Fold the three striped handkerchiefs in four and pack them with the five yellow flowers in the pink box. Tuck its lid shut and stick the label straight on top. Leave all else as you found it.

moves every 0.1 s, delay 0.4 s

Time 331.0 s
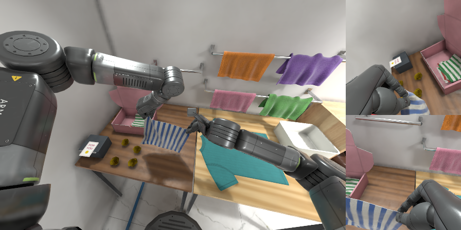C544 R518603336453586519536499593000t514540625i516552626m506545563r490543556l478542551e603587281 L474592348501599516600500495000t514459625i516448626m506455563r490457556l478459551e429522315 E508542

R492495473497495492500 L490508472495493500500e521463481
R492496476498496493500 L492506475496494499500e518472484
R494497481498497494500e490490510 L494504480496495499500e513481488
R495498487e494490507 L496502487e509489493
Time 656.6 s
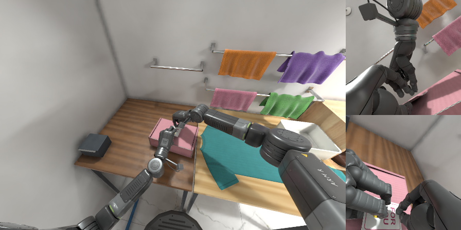C544 R506638373490599510431486571000t510545622i521549625m506544568r490541561l479540555e582579297 L501638358524555580484584448016t515469624i524438625m506438625r490460566l478461559e430633250 E508542

R500503499
R500501499
hold
R500499499 Lt499500500
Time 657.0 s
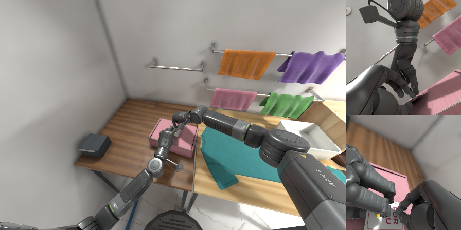C544 R506640372490599510431486571000t510545622i521549625m506544568r490541561l479540555e582580297 L501638358524555580484584448016t515469624i524438625m506438625r490460566l478461559e430633250 E508542

hold
hold
hold
R500500499
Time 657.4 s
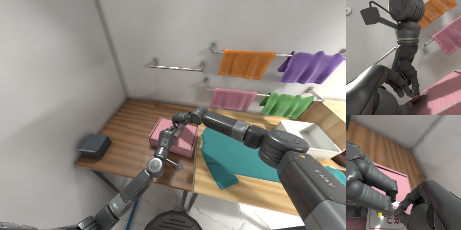C544 R506641372490599510431486571000t510545622i521549625m506544568r490541561l479540555e581580296 L501638358524555580484584448016t516469624i524438625m506438625r490460566l478461559e430633250 E508542

R500502499
R500504500
R500505500t503507498i500493498l500500501
R500506500t506523490i503477488
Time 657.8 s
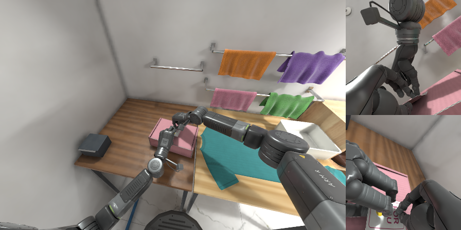C544 R506641372490599510431486571000t510545622i521549625m506544568r490541561l479540555e581580296 L501638358524555580484584448016t515469624i524438625m506438625r490460566l478461559e430633250 E508542

R500506499t508535479i505465476m500500498r500501498l500500499
Rt509533479i506466475m500500497l500500498
R501504499t510528483i506477483m500500497r500501497 Lt501500499
R501502499t510523486i504485488m500500498r499501497l500501498
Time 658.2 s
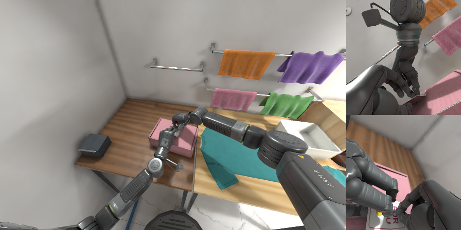C544 R506641373490599510431486571000t510546621i521547625m506544568r490541561l479540555e581581297 L501638358524554580484584448016t515470624i524438625m506438625r490460566l478461559e430633251 E508542

R500502499t510522489i502492494m500500498l500501498 Lt501500500
R500503499t510518493i501494496m500499499
R500504499t507495505i497515509m500498500
R500505499t506483508i496523511m500495502r500499503l501499503
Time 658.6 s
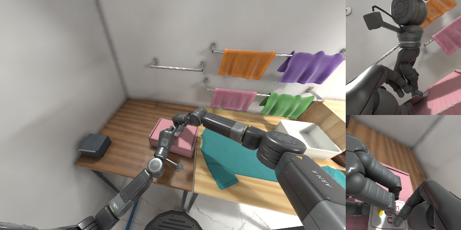C544 R506643373490599510431486571000t508559615i522525612m506547566r490542558l478540553e580582296 L501638358524555580484584448016t515469624i524438625m506438625r490460566l478461559e430633250 E508542

Rm500494503r500498506l501498505
R501508498m500495504r500498507l501498505
Rt510522487i504483487m501497502r500499504
R503508498t510519491i503487491m501498499r500501499l500501499 Lt499500500
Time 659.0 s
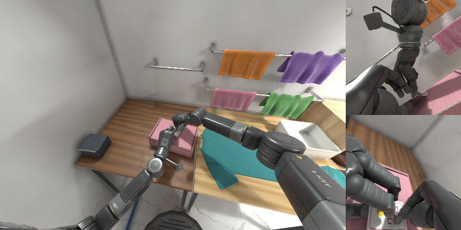C544 R506643373490599511432485571000t509559618i520530616m506549567r490543556l478541552e580582297 L501638358524554580484584448016t515470624i524438625m506438625r490460566l478461559e430633251 E508542

Rt509513495i501493496m500499499r500500497l500501498
R502506499t508507498i499503502r500500497
Rt508501501i499506504m500498500r500500498l500500499 Lt500499500
Rt508496503i499509505r500501500
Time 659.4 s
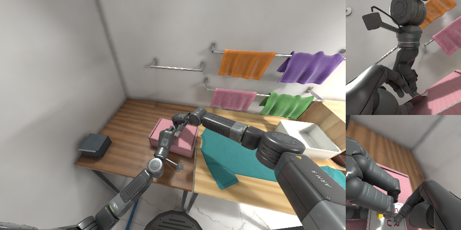C544 R505643373490599511431485571000t508557618i521529615m506546569r490541563l479539557e580582297 L501638358524554580484584448016t516470624i524438625m506438625r490460566l478461559e430633251 E508542

Rt507494504i498511506m500497501r500500501l501500501
Ri498510505r500500502
Rm500497502
Rl500500501
